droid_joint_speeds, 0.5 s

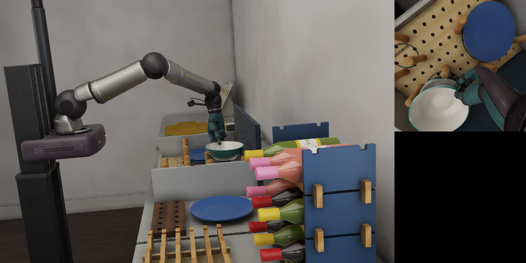R joints 3 70 53 65 -63 74 -54, 620 144 157, 20 -72 -67, -16 65 -74, 1, tips 15 38 124, 24 53 125, 6 53 125, -10 43 56, -22 42 51. Torso joints 735. Base. Camera 494 -1586 556, 2 98 -19, 100 -4 -8

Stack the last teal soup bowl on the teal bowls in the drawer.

[0.01, -0.01, 0.00, 0.01, 0.00, 0.00, 0.00, 1.00, 0.000, 0.000, 0.000, 0.000, 0.000, 0.000, 0.000, 0.000, 0.000, 0.000, 0.000, 0.000, 0.000, 0.000, 0.000, 0.000, 0.000, 0.000, 0.000]
